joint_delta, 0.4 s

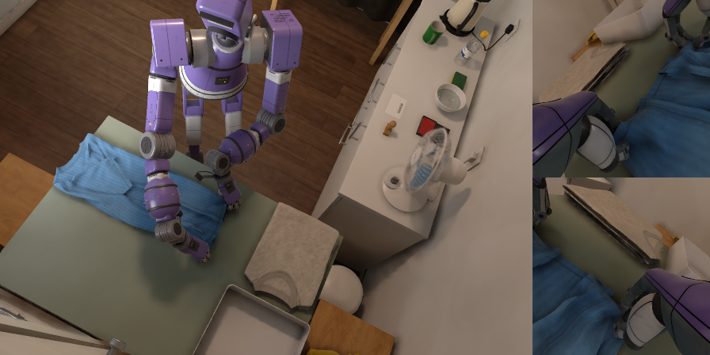R joints 69 16 -33 33 69 -62 -69, 606 -172 813, -1 -3 -100, 50 87 -3, 3, tips 17 44 118, 20 60 123, 4 65 123, -12 67 122. L joints 42 2 -58 90 -14 -97 82, 432 -31 813, -2 -1 -100, -88 -47 2, 4, tips 17 -45 118, 21 -62 123, 4 -65 123, -12 -68 122. Torso joints 492. Base. Camera 981 -260 2426, -36 23 -91, 21 96 16

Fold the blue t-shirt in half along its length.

R485513505527504498503511t498487505i500503502m500499501r500497500 L495499495506493495504508t498512505i500500502m500501502r500504500 B500500500
